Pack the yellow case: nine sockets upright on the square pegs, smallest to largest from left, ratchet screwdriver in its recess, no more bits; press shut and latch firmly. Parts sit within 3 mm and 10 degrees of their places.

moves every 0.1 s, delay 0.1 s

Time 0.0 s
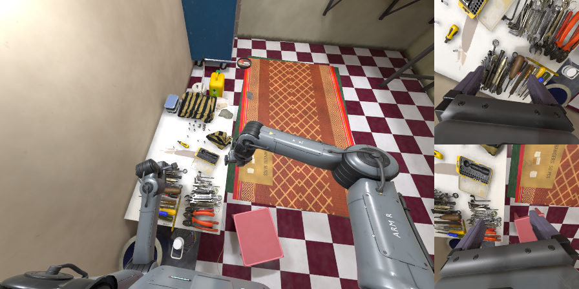C567 R531682303495600504599504510094e595587269 L439699288507599509515508401094e445650195

hold
B501499503
B505498511
B510496522
B516493533
B520491544
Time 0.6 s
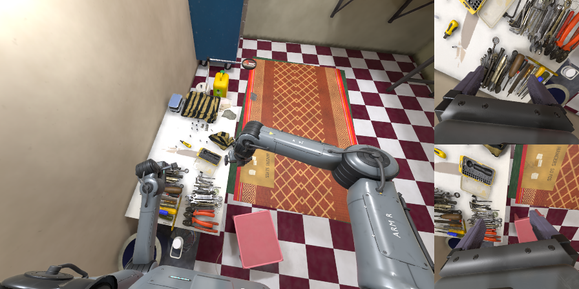C567 R531682303495600504599504510094e595587270 L439699288507599509515508401094e445650195

B524489553
B528488560
B531487567
B533487572
B535486575
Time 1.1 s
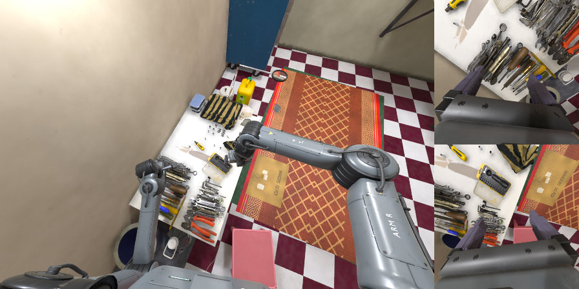C567 R531682303495600504599504510094e595587270 L439699288507599509515508401094e445650195

B536486577
B536486578
B535486576
B534486573
B532487568
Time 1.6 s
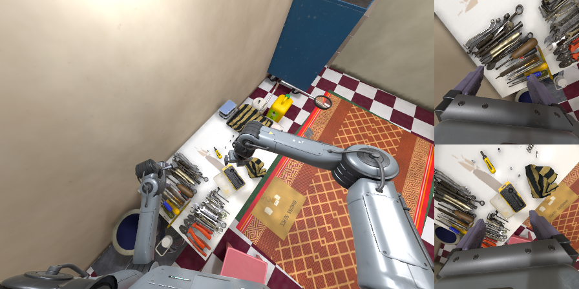C567 R531682303495600504599504510094e595587269 L439699288507599509515508401094e445650195

B529489562
B525490554
B520491545
B516493536
B512495526
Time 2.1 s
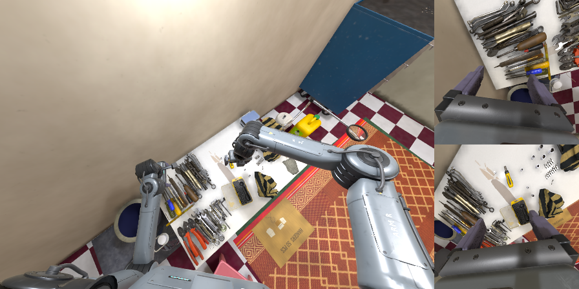C567 R531682303495600504599504510094e595587269 L439699288507599509515508401094e445650195

B507497515
hold
hold
hold
hold
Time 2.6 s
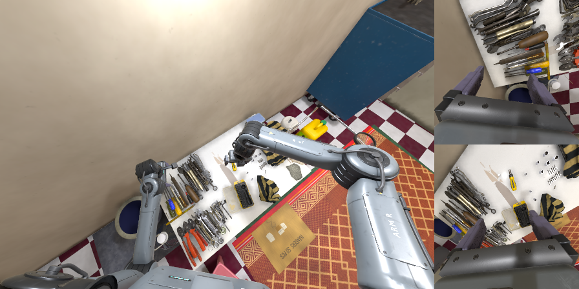C567 R531682303495600504599504510094e595587270 L439699288507599509515508401094e445650195

hold
hold
hold
hold
R500502500 L500502500
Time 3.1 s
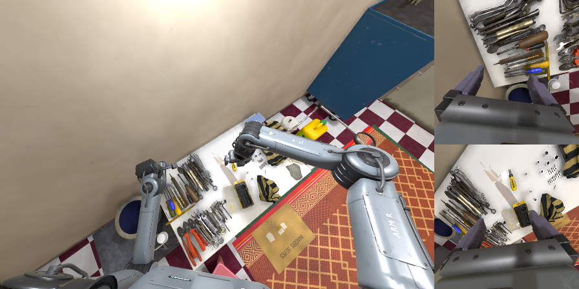C567 R531682303495600504599504510094e595587270 L439699288507599509515508401094e445650195

R500507500e500508500 L500508500e500508500
R500514500e500515500 L500514500e499515500
R500520499e500519500 L500519500e500520500
R500524500e499522500 L500523500e502520500
R500525500e499523500 L500525500e502520500
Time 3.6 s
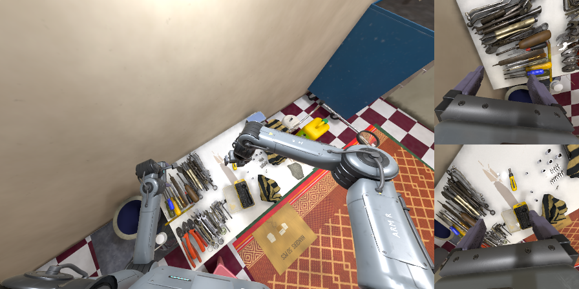C567 R531683303495600504599504510094e595588269 L439700288507599509515507401094e446650195

R500522500e500521500 L500522500e501520500
R500520500e500520500 L500520500e500520500
R500520500e500520500 L500520500e500520500
R500520500e500520500 L500520500e500520500
R500520500e500520500 L500520500e500520500
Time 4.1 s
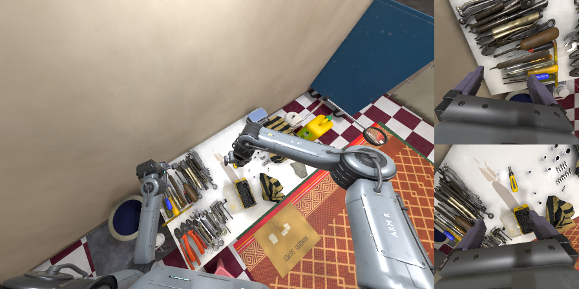C567 R531684303495600504599504510094e595588269 L439701288507599509515508401094e446650195

R500519500e500519500 L501519500e500520500
R500518500e501519500 L501518500e500520500
R500520500e500520500 L500520500e500520500
R501521500e500521500 L499521500e500520500
R500520500e500520500 L500519500e500520500
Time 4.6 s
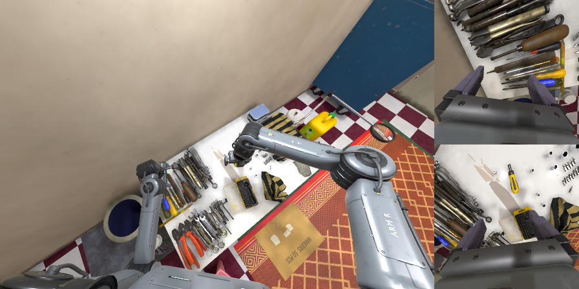C567 R531684303495600504599504510094e595588269 L439701288507599509515508401094e446650195

R500519500e500520500 L500519500e500520500
R500518500e500519500 L500519500e499520500
R500515500e501517500 L500515500e497520500
R500509500e501512500 L500509500e497516500
hold
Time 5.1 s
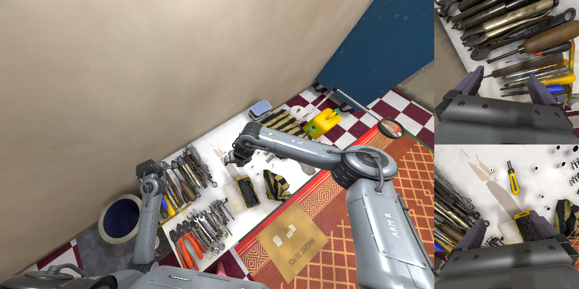C567 R531682303495600504599504510094e595587270 L439699288507599509515508401094e445650195

R500500501
hold
hold
hold
R513505501505499501460 L497500505505499503460
R527509504510497502460 L494499509509499506460
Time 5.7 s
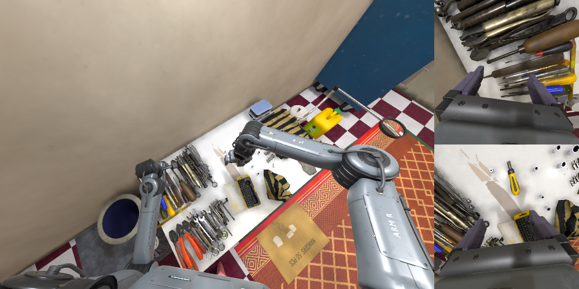C567 R531682303495600505599505511094e598587268 L439699289506599510515509401094e445650194

R540511504513496502460 L494498509510499507460
R545513504515496502460 L495498510511499507500
R545513505516496502460 L493498511511499507460
R544513506516496503469 L492497510510501507460
R543512506516496503500 L494498506505512508460
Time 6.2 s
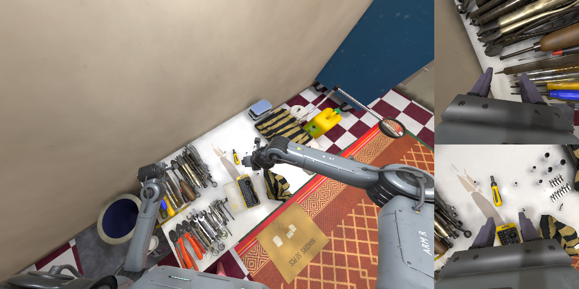C567 R553688306490595530598504519037e622589251 L435698295493595529514530406053e434649189

R544513505517496503500e535500458 L498500502500525510460
R545512505517496503500 L501500501497537513469
R545511506516496503500 L500500500495545516500
R542511506515496503500 L499500500495549517500
R537510505515496502500 L499500500495550517500
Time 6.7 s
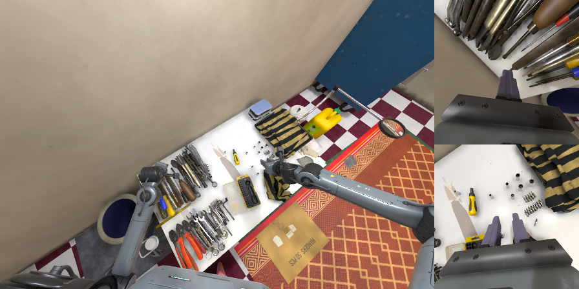C567 R578695309482581556596502527027e636590230 L434698295489594533449523417000e426647188

R529507503512497501500 L500500500495549517500
R521505503508498501500 L500500501494549517500
R510503502504499501500 L499500501494549517500
R502501501502499501500 L500500501495549516500
L500500501495549516500
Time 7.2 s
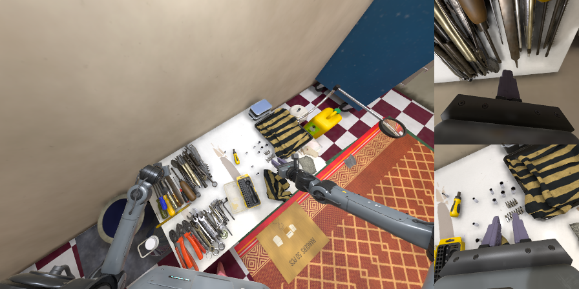C567 R589698310478571567595500532027e638592225 L434698295490594533401491494000e419646190

L500500500495549517500e482497513
R500500500 L500500500495549517500
L499500500495548517500
L500501500495541514500
L501501500496531511500
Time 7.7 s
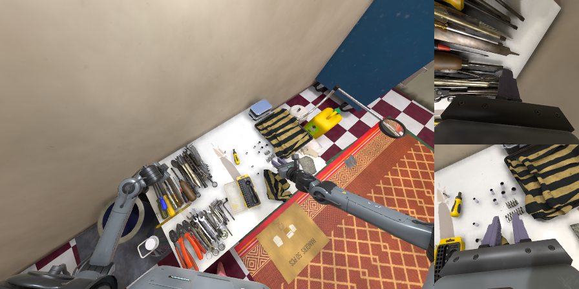C567 R589698310477571567595500532027e638592224 L434698296490594533443467575000e408644198

L501500500498517506500
hold
hold
hold
R499502515500506500500 L514500500502507498500
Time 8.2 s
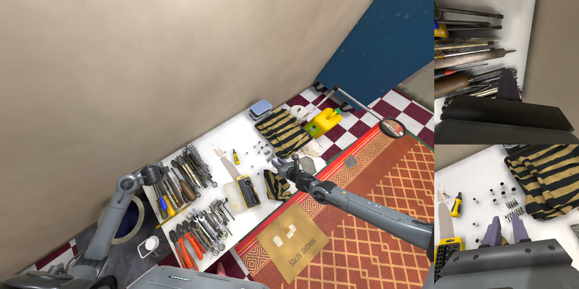C567 R589698310477571567595500532027e638592225 L434698296490594533463466586000e406643200

R498504530500512500500 L527500500505514497500
R496505539500515500500 L529500500506516496500
R496506541500517500500 L529500500506516496500
R498506541500518500500e475514530 L531500499506517496500
R500507540500518500500e471514531 L533500498506517495500
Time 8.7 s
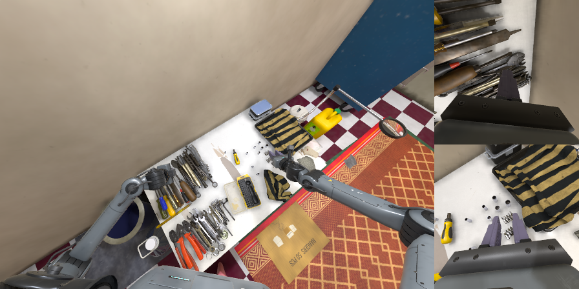C567 R588701328494571571600500508027e628600238 L448698295505591542484459590000e392635204

R500509540500517499500 L533500498506517495500
R498515534499515499500 L531499498506517496500
R498519520500509500500 L530499498505517496500
R499522505500503500500 L531500498505517496500
R502520498 L532500496506516495500
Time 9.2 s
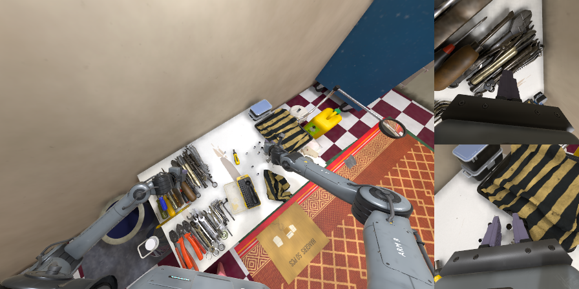C567 R588708345512571570599500483027e613609248 L466698295526585546509450586000e389634208

R502515498 L533500495506516495500
R501507500 L532499497506517496500
L531499499506517496500
R499500501 L530499498505517496500
L531499497505516496500
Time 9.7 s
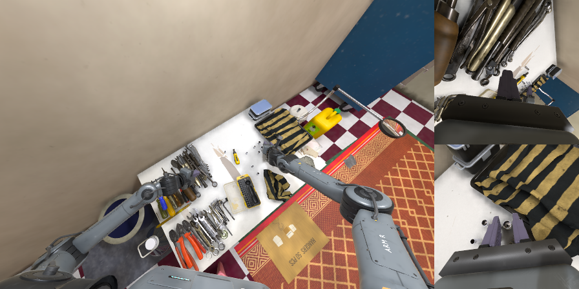C567 R588714344512571570599500483027e611611248 L483698293547577544531440574000e392636213

L531499496506516496500e510508509
L531500495506517496500e511507510
L531499496505517496500
L530499497505516496500
L530499497506516496500
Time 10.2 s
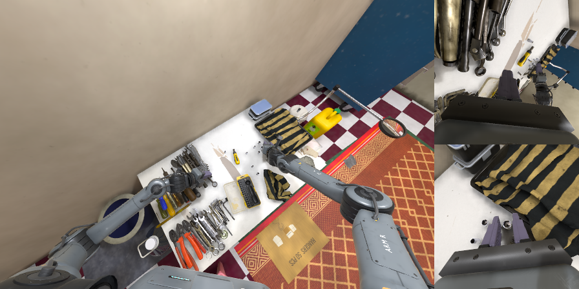C567 R588714344512571570599500483027e611611248 L500697291564569533546430554000e398639220

L530500495506517496500
L530500494505517496500
L529499495505517496500
L530499496505517496500
L530499496506516496500
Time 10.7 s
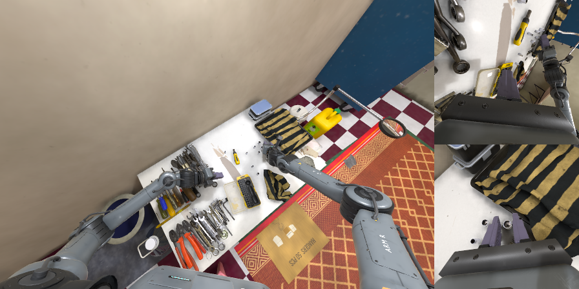C567 R588714344512571570599500483027e611611248 L517697288578561517554422530000e406641231

L529499495506516496500
L529500494505517496500
L529500495505517496500
L528502496506516497500
L522512496505513497500
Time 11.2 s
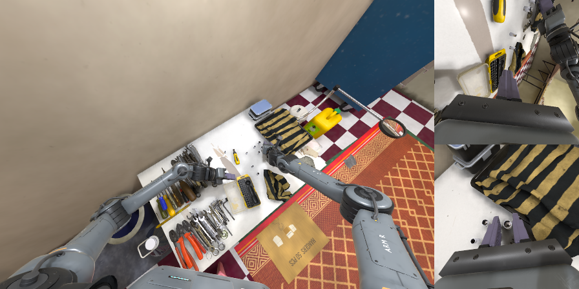C567 R588714344512571570599500483027e611611248 L533697286584553498553416504000e419642244

L515522496503509498500
L507524497501505499500
L502520499
L499512500
hold
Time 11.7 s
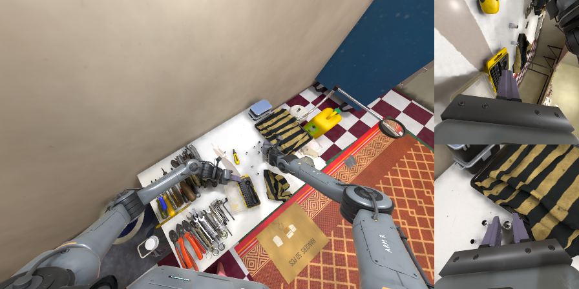C567 R588714344512571570599500483027e610611248 L539707285585551490551414494000e427642248

L500500500
hold
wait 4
R500500500500500500473
hold
hold
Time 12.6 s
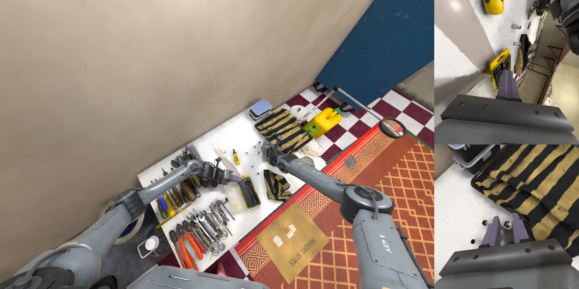C567 R588714344512571570599500483027e611611248 L539707285585551490551414494000e427642248

hold
hold
hold
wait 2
R500486500
R498472498
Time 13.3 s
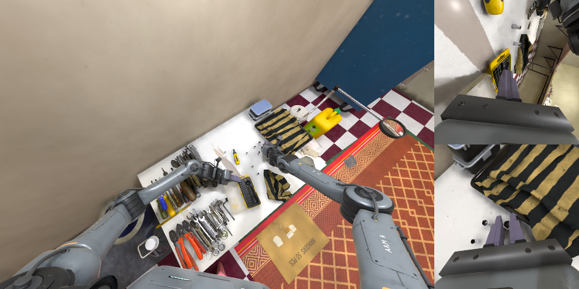C567 R588713344512571569599500483016e612610248 L539707285585551490551414494000e427642248

R492466492500498500500
R482466484500495500500
R471472476500493500500
R464479470500492500500
R461482468500491500500
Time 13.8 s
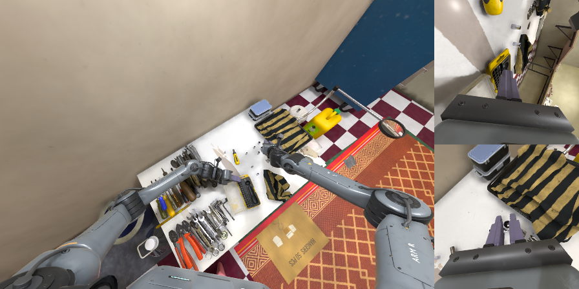C567 R578696336507571570600500491016e623601243 L539707285585551490551414494000e427642248

R462483469500491500500
R463483469500491500500e506492498
R464482470500491500500
R463482469500491500500
R462482468500491500500
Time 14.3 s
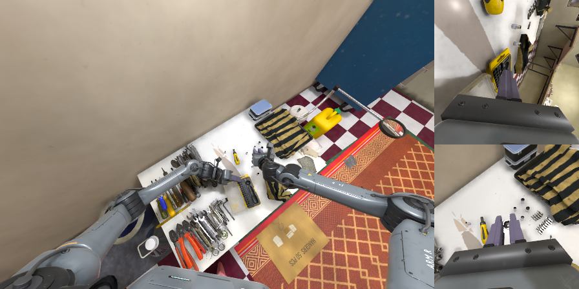C567 R557686318495571570600499508016e626598242 L539707285585551490551414494000e427642248

R462482468500491500500
R462482469500491501500
R463482470500491501500
R466483471500491500500
R472487476500493500500
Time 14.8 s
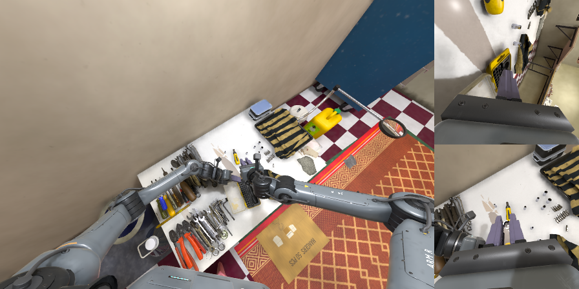C567 R537676301482571569597500525016e625598243 L539707285585551490551414494000e427642248

R479490482500495500500
R489495491500497500500
R497499498
R500500500e499497503
hold
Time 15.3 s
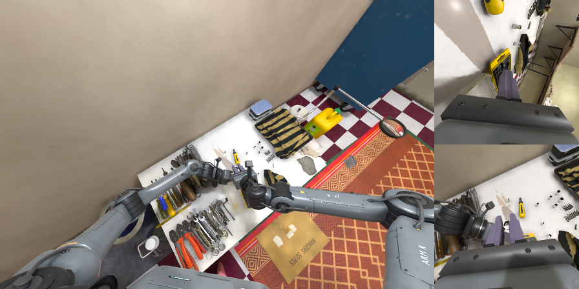C567 R529673294478571567595500531016e624598245 L539707285585551490551414494000e427642248

hold
hold
hold
hold
R508510498501494499500 L500506501
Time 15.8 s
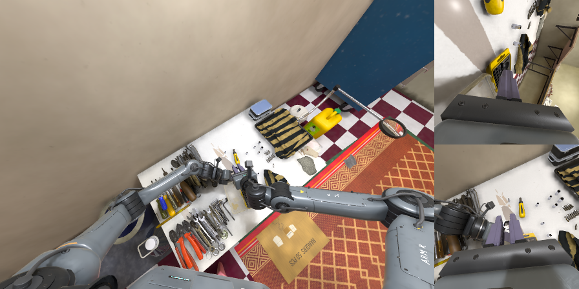C567 R529672294478571567595500531016e624597245 L539707285585551490551414494000e427642248

R515521496502488497500 L500512502
R521526495503485497500e513497485 L501513501
R523527494504483497500e516504476 L501511500
R522528493504482497500e515506474 L499508499
R521529492504483496500e512507476 L498506498
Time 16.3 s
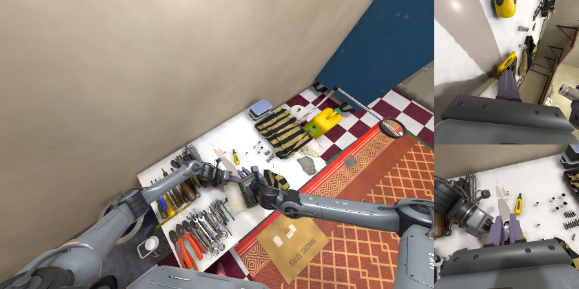C567 R540686291463569563582492557016e631597236 L539713285585551490551414494000e429642248

R521529493504483496500e508504483 L497506498
R521529493504483497500e506504486 L496508498
R518524493503486497500e505505487 L496509498
R512517494502490498500e503504491
R506509497501495499500
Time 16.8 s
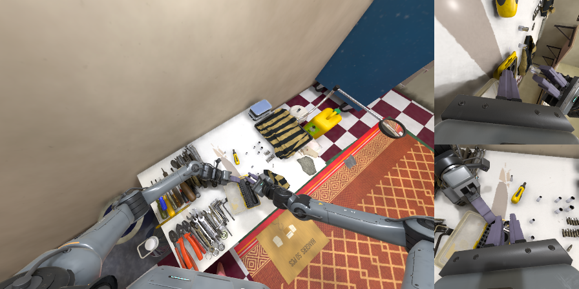C567 R550700288451567555563483576016e634599228 L539713285586549490549413494000e430642248

hold
hold
hold
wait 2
R498500498
hold
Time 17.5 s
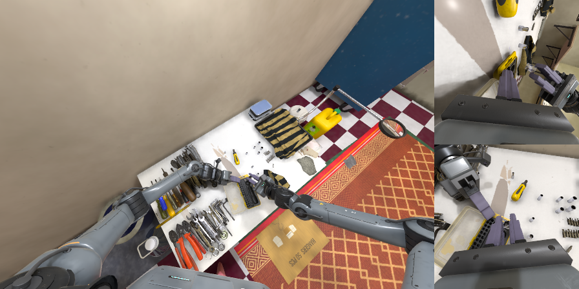C567 R550700288451567555562483577016e634600228 L539713285586549490549413495000e430642248

hold
hold
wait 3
R492501496
R485503493
R480505491
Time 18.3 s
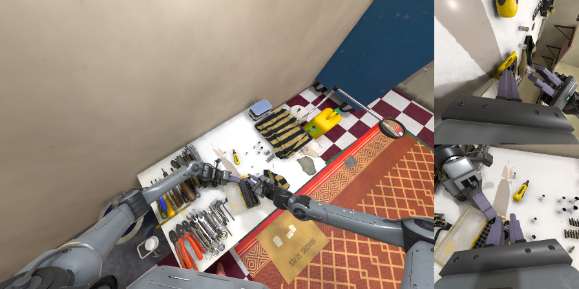C567 R547701286450567555562483577016e633601229 L539713285586549489549413495000e430642248

R481508491
R487512494
R495513499
R499512500
R501510500
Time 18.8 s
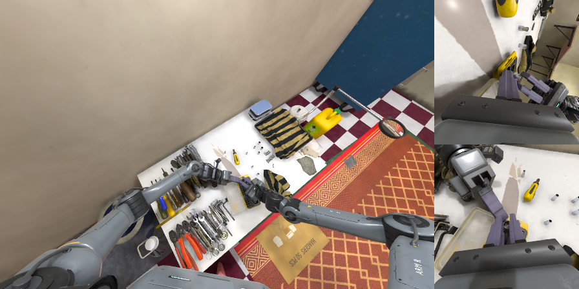C567 R542707285451567555562483577016e628607230 L539713285586549490549413495000e430642248

R500507500
R499504499
R499502497
R499502497
R500502499498500501500
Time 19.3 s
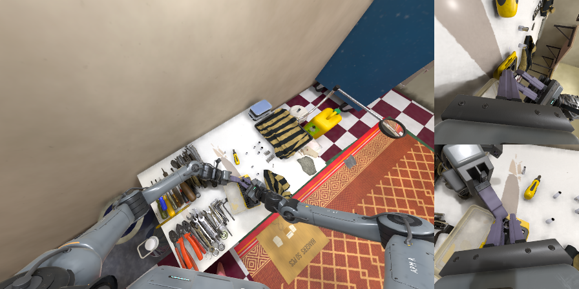C567 R542709284451567555562483576016e628608231 L539713285586549490549413495000e430642248

R501502502495500502500
R502502504491500505500
R502503504487500506500
R501504503491500504500
R500505500
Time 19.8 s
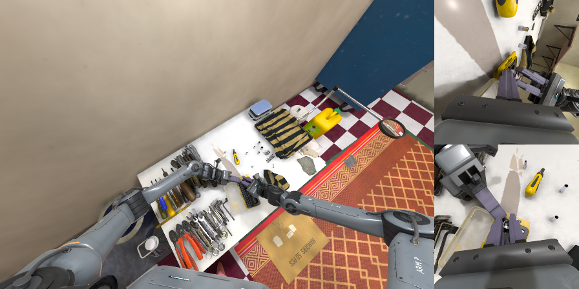C567 R543710286445571544562500578016e628605233 L539713285586549489549413495000e430642248

L496509497501499503500
hold
hold
R499501499499500500510
R499501499499500500507
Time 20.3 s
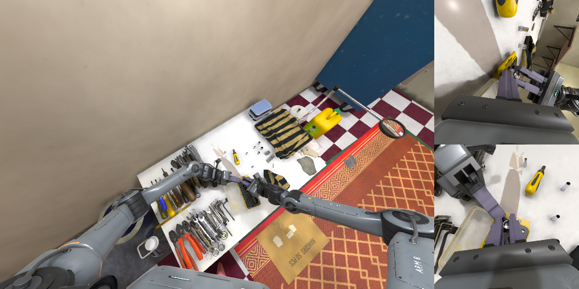C567 R543710286445571544563500578016e628605233 L539713285586549490549413494000e429642248

hold
hold
hold
hold
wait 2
R501487502500501500503
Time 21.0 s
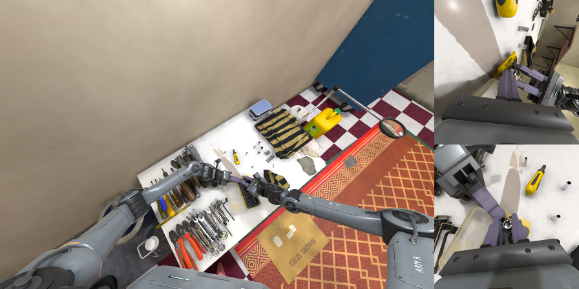C567 R543710286445571544563500578023e628606233 L539713285586549490549413494000e429642248

R505476509500503500500
R516481524500507500500e507485502
R526492539500512500500
R530498546500514500500
R530500546500515500500
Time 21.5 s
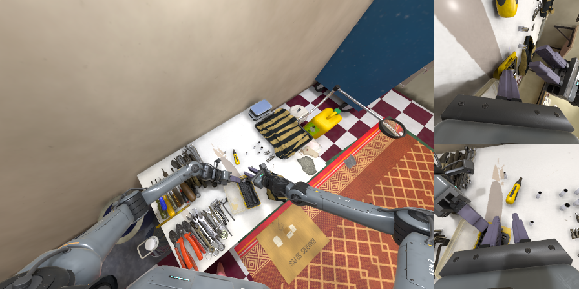C567 R553703302453571552574500567026e630600234 L539713285586549490549413494000e429642248

R531500546500515500500
R531501546500515500500
R531501546500515500500
R531501546500515500500e488502515
R530503544500514500500
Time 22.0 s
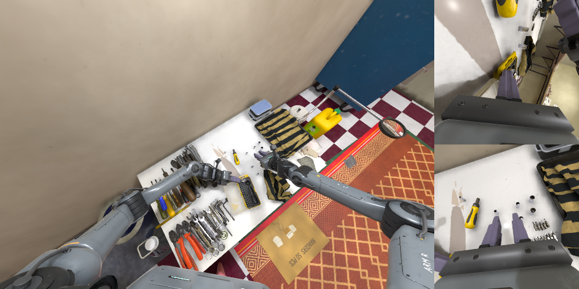C567 R570703328469571563590501543026e625602240 L539713285586549490549413494000e429642248

R527506539500512499500
R517515523500508499500
R506523508
R500523499500501500500
R499516498
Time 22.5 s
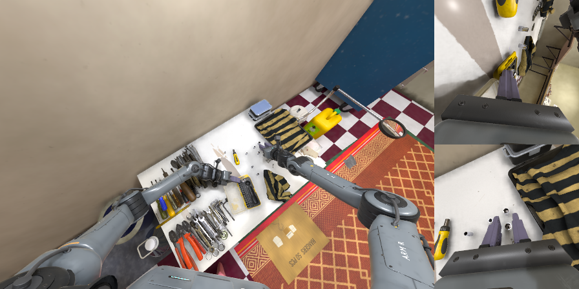C567 R578711340477571567595500532026e617608245 L539713285586549490549413494000e429642248

R500508499
hold
R500501498
hold
R499501498
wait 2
R499502498
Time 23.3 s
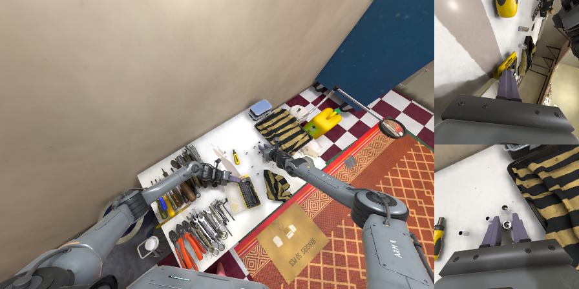C567 R578713340478571567595500532026e616609245 L539713285586549490549413494000e429642248

hold
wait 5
R499500499500500500474
hold
hold
hold
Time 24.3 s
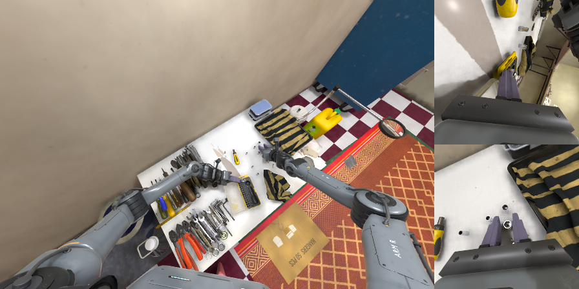C567 R578713339478571567595500532024e616610245 L539713285586549490549413494000e429642248

hold
hold
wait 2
R499486499
R497472497
R490466490
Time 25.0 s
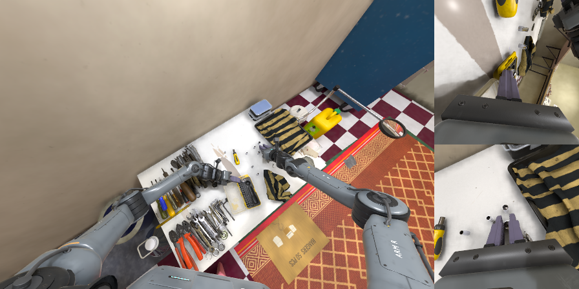C567 R578709339478571567595500531015e620606244 L539713285586549490549413494000e429642248

R479468481
R470474473
R464481467
R462484466e506495495
R462485466
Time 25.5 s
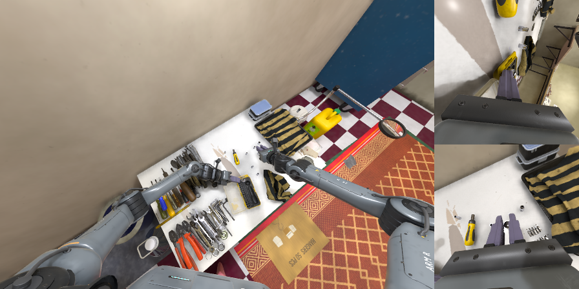C567 R564694326478571567595500531015e627600239 L539713285586549490549413494000e429642248

R462484467
R463485465
R463484465
R463484466
R463485467
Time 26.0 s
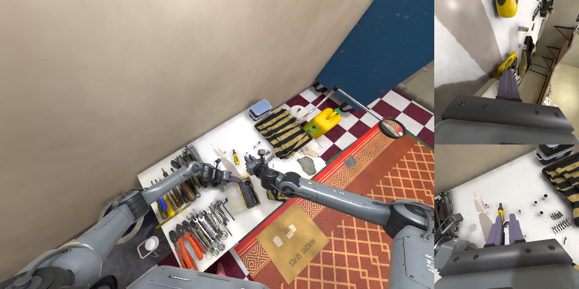C567 R544685308478571567595500531015e627601238 L539713285586549490549413494000e429642248

R464486468e491507508
R471488474
R480491482
R490496490
R496499496
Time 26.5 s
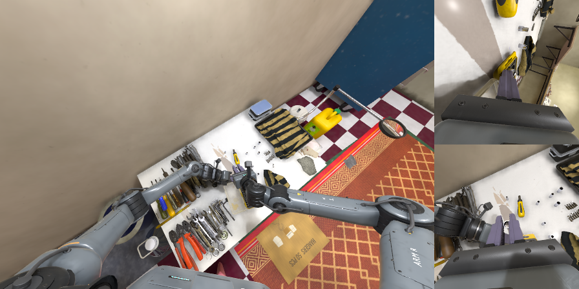C567 R529679294478571567595500531015e623604241 L539713285586549490549413494000e429642248

hold
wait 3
R500500500
hold
hold
hold
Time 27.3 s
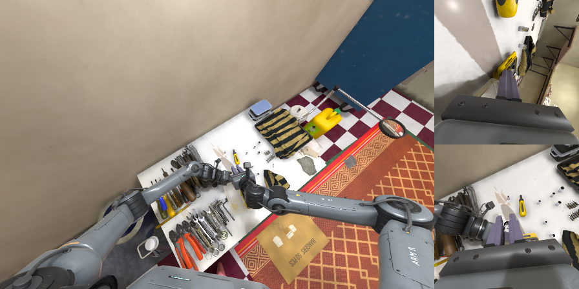C567 R529678295478571567595500532015e623604241 L539713285586549490549413494000e429642248

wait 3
R508507495501498499500
R517515489503497498500
R525521484504496498500
R529524482505494497500
R530526482505494497500e513508472
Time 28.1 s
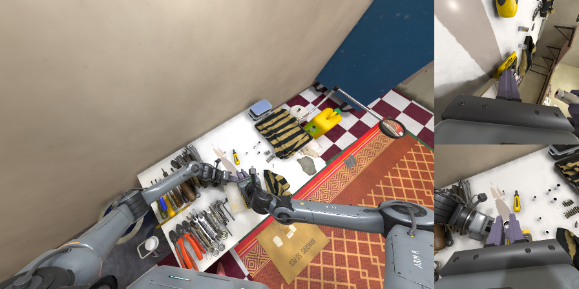C567 R539687289475568569592495538015e627603236 L539713285586549490549413494000e429642248

R530526482505494497500e512510469
R528524482505495497500e511509470
R524521484505495498500e508507475
R518517488503496498500
R512511492502498498500
